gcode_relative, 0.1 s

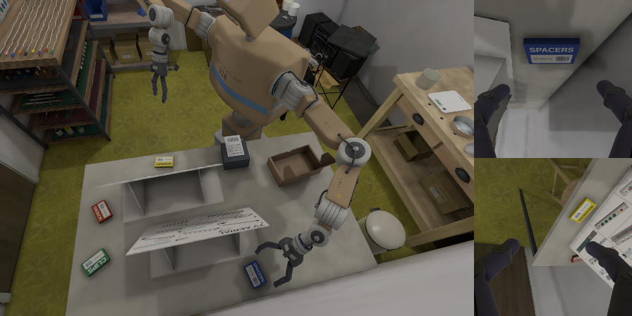R 371 -177 221, 41 26 -88, 4 95 31, 77, tips 0 -47 146, 0 46 147. L 460 632 89, 65 -13 -74, 19 98 0, 101, tips 0 59 146, 0 -59 146. Base. Camera 641 603 973, -37 -36 -85, -76 65 6

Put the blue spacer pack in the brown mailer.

T1 G91 G1 X0.0 Y0.0 Z0.0 A0.0 B0.0 C0.0 S76.9
T2 G91 G1 X2.2 Y-0.6 Z-4.5 A0.0 B0.0 C0.0 S101.4
